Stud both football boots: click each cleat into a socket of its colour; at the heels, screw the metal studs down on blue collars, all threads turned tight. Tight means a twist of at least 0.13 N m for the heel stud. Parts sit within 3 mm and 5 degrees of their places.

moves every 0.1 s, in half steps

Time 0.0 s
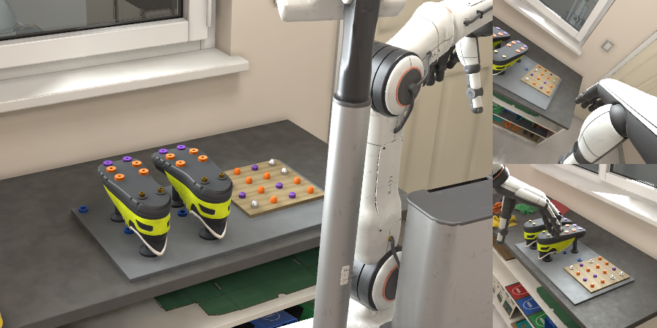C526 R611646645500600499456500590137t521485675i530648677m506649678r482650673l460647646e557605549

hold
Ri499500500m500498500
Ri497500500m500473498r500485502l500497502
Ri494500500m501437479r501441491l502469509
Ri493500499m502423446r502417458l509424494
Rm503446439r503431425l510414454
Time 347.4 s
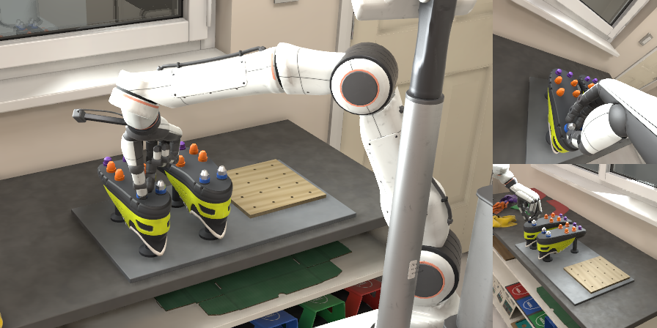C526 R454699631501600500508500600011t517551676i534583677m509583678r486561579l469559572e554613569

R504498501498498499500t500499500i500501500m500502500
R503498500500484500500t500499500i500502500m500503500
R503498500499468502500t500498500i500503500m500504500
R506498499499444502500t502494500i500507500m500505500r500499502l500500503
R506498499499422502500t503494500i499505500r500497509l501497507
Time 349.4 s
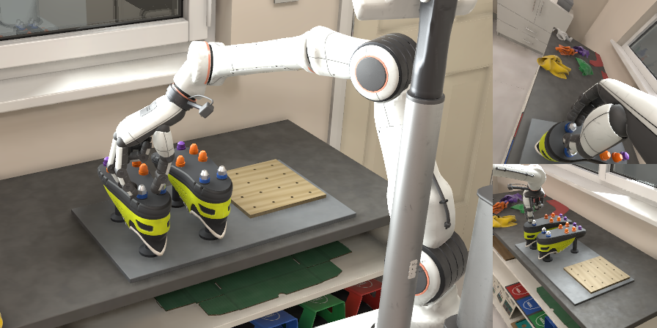C526 R455699632501600500402501478027t523542677i534590678m509590678r486557594l470556585e564611578

R502498504499474502500
R502498504t497501499
Rt495501499
hold
Rt496505500i500495500m500496500
R501498506
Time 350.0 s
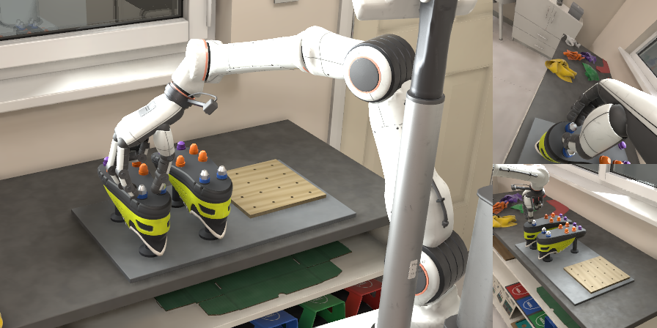C526 R455699632501600499404501472026t524542677i534589678m509589678r486557594l470556585e562612581

Rt497505500i500494500m500496500
Rt497506500i500494500m500501500
Rt498506500i500497500
Rt499505500i500500499
R502498501500502500500t500506499
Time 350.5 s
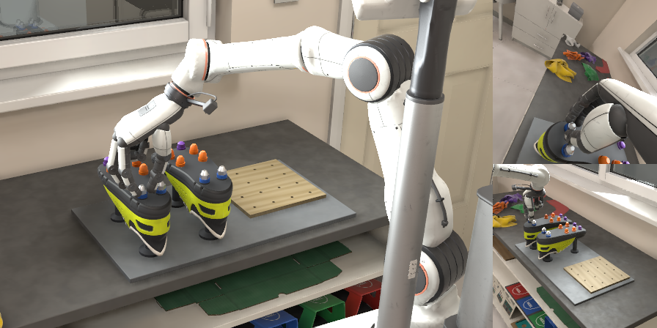C526 R454699632501600499404501472014t521551677i534584678m509589678r486557594l470556585e561612581

R502498501500500500500t500501499i499498499
R503498500500506500500t501510497i499492498m500495498r500501498l500500498
R503496500502526501500t502520493i498487497m500490496r500500496l500500496
R503496500502544501500t503528489i497484495m500487495r500500496l501500496
R503496500502550501500m500491496r500500496l501501496
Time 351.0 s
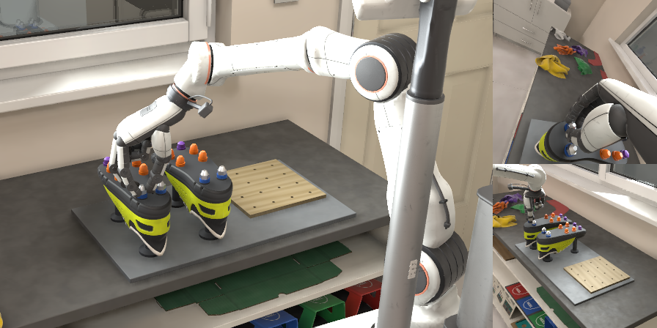C526 R454699632501600499400501490008t520554676i535582678m509584676r486557590l470556581e565610578

R503498500500552500500i496485494r500500496l501501496
R502498501503554500500t506527490m499490496r500501496
R502498501503552500500t509526490r500501496l500501497
R502496504503548500500t511526490i497487495m499488495r499501496l500501497
R502496504501546498500
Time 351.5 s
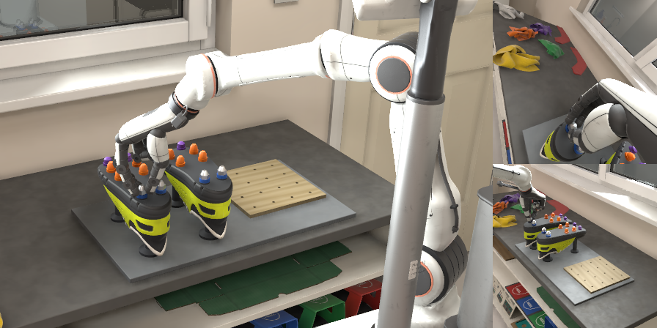C526 R454699631500600498405501533007t515555675i534580677m509586677r486558584l470557577e571608570

R502496504501546498500t513526490r499501497l500501497
R502496504503546500500
R502496504504546498500t515526490r500502498l500501498
R502496504502546497500
R502498504501548498500t516526490i495487495m499487494r500502499
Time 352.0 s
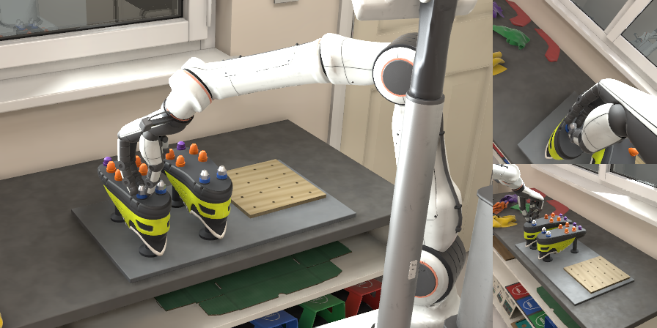C526 R454699631500600499430501571006t514555675i535579677m509585677r486559580l469559573e571607567

R502498504501560498500
R502498504501570496500t519526490r499502499
R504498505501578496500
R504498505501588496500t521526490
R500498503502576497500t521527490i496485494m500491496
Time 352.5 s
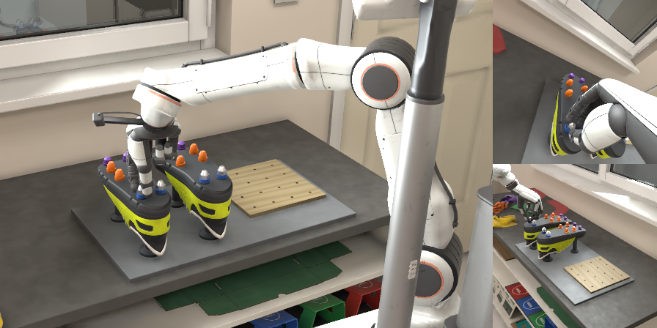C526 R454699631499600499479501598005t513555675i535581678m508582676r485561580l469559573e559610568

R500498503502542497500
hold
hold
R506500505498504499500t513522492i496488495m500492496
Rt505508498i499495499m500497499
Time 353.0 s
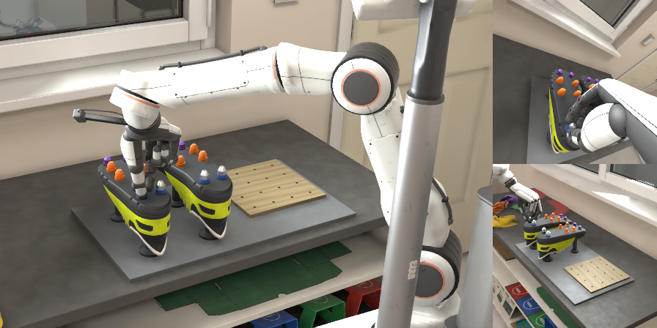C526 R453699631500600500506500600006t519555676i535580678m507584676r485561580l469559573e554613569

Rt500499500i500501500m500501500
R506500505500498500500t500499500
R506500505500480500500t501498500i500502500m500502500
R506500502500460500500t502499500i500503500m500503500
R507500501500436500500t502496500i500507500m500506501r500499501l500499501
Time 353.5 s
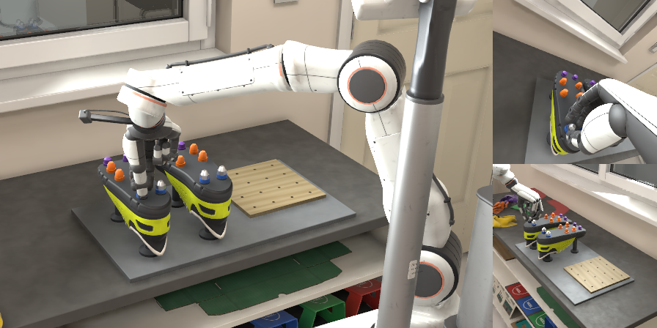C526 R453699632500600499492501600013t519550676i535582678m507586676r485561580l469559573e558611568

R507500501500420500500t502492500i499509500m501507501r501497504l501497504
R507498501499424502500t502491500i499506500m501504501r501495506l500499504
R506496502500436503500t502495500m501501501r500498509l501498507
R506498502500442503500t501499500m501498500l501499506
R504498501499446502500t500501500r500499504l501500504
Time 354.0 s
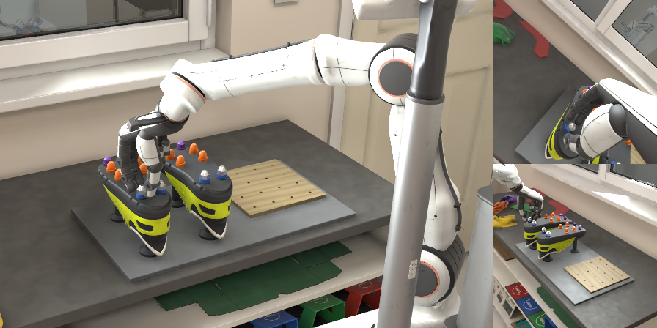C526 R454699632501600499433501574028t521542676i534590678m509591678r486557589l469556580e570607567

R504498501499452502500m500499500r500500503l501500502
R503498502500454503500r500500503l500500502
R505498504500454503500
R506498502499454502500r500500502l500499502
R504498501497454500500l501499501
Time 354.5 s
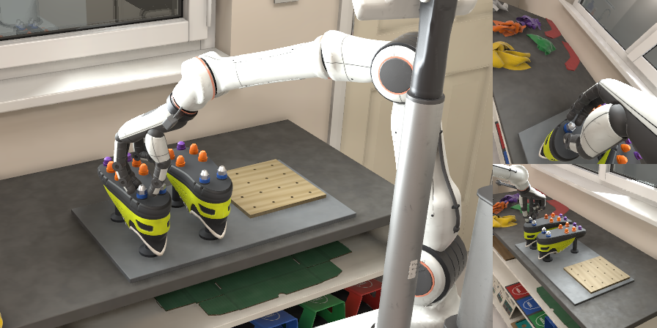C526 R454699632501600500408501539027t521543676i534590678m509590678r486557593l469556584e571608570

R503498502499452502500
R503498502499450502500
R502498501499446502500
R502498501497440500500
R503500500497438500500
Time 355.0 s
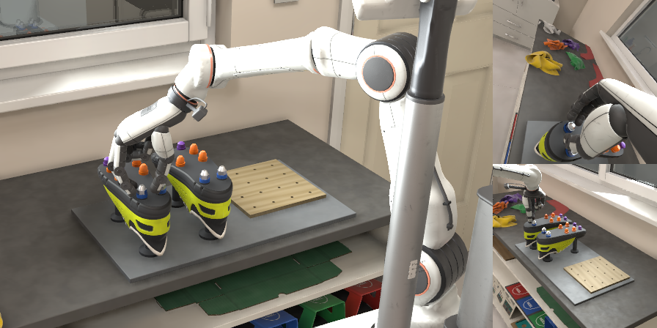C526 R454699632501600501400501491027t521543676i534590678m509590678r486557594l470555584e565610577

R502500501497456500500
R503500502497482500500
Rt495501500
R503498502499498502500t494501500
Rt493500500
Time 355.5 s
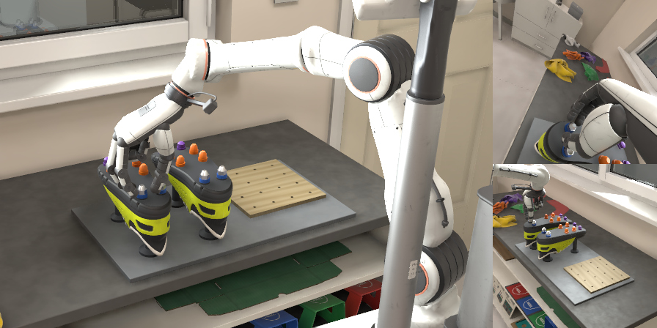C526 R454699632501600499404501473026t525543677i534590678m509590678r486557594l470555584e561612581

Rt494502500i500499500m500499500
R500500503t496505500i500495500m500495500
R500500503502500501500
Rt496506499i500495500m500495500
R501500498500498500500t498505500i500495500m500495500
